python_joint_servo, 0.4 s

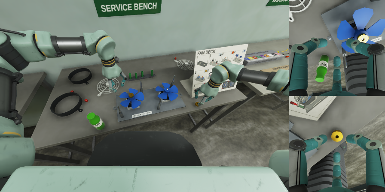R joints 95 60 -114 99 -114 84 -15, 478 -378 58, 0 0 -100, -87 -49 0, 48, tips 0 -32 146, 27 16 146, -28 16 146. L joints 105 35 -106 102 -109 96 -33, 499 163 176, 0 0 -100, 36 -93 0, 48, tips 0 32 146, 28 -16 146, -28 -16 147. Torso joints 477. Base. Head 0 52. Camera 102 -2 586, 62 0 -79, 0 -100 0
right.servo_j([1.662, 1.039, -1.982, 1.720, -1.993, 1.461, -0.267])
right.gripper.move(0.048)
right.move_thumb(0.000, -0.032, 0.146)
right.move_index(0.027, 0.016, 0.146)
right.move_middle(-0.028, 0.016, 0.146)
left.servo_j([1.827, 0.603, -1.846, 1.779, -1.903, 1.682, -0.578])
left.gripper.move(0.048)
left.move_thumb(0.000, 0.032, 0.146)
left.move_index(0.028, -0.016, 0.146)
left.move_middle(-0.028, -0.016, 0.147)
torso.move(0.477)
base.move(0.000, 0.000, 0.000)
head.move(0.001, 0.902)

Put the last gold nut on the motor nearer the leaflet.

right.servo_j([1.614, 1.027, -1.980, 1.698, -1.999, 1.416, -0.251])
right.move_index(0.028, 0.016, 0.146)
left.servo_j([1.827, 0.602, -1.846, 1.778, -1.904, 1.683, -0.577])
left.move_thumb(0.000, 0.031, 0.146)
left.move_index(0.027, -0.016, 0.146)
